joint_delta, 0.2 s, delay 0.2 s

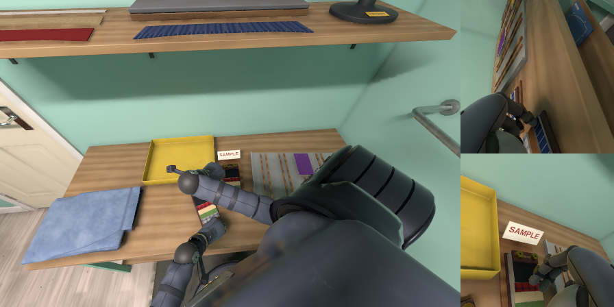R joints 5 13 -29 106 -30 -109 88, 431 -247 144, 1 -11 -99, 35 -93 11, 36, tips 15 21 124, 23 72 125, 6 72 125, -10 40 66, -21 39 59. L joints 2 6 -58 84 26 -34 -71, 309 -140 17, 48 -18 -86, 27 96 -4, 44, tips 10 -8 127, 13 -89 127, 7 -45 63, -10 -43 56, -22 -42 51. Torso joints 871. Base. Head -42 52. Camera 106 -51 796, 46 -41 -79, -67 -74 0

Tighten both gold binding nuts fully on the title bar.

R552427516351499533551486t501508499i500495500m500496499r500500499l500500500 L497501500498497497501485t505486501i503517501m500500500r500500500l500500500 B500500500
